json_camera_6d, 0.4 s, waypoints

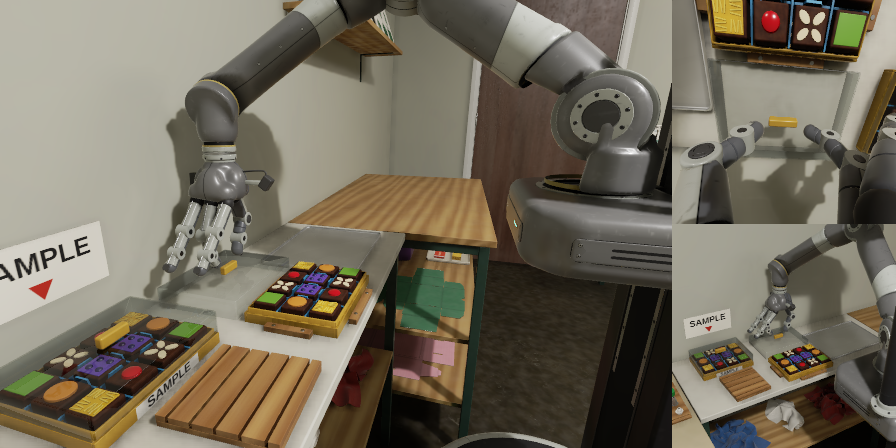R -214 53 740, 0 97 24, -28 23 -93, 53, tips 0 -39 176, 30 125 157, 0 37 178, -30 122 159. Camera 336, 0 -96 -28
{"arm": {"position": [-0.214, 0.053, 0.740], "rotation": [0.961, 0.070, -0.267, -0.276, 0.233, -0.933], "gripper": 0.053, "thumb": [0.000, -0.039, 0.176], "index": [0.030, 0.125, 0.157], "middle": [0.000, 0.037, 0.178], "ring": [-0.030, 0.122, 0.159]}}

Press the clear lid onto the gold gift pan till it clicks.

{"arm": {"position": [-0.213, 0.056, 0.742], "rotation": [0.959, 0.080, -0.272, -0.283, 0.231, -0.931], "gripper": 0.046, "thumb": [0.000, -0.035, 0.176], "index": [0.030, 0.125, 0.157], "middle": [0.000, 0.033, 0.178], "ring": [-0.030, 0.124, 0.157]}}
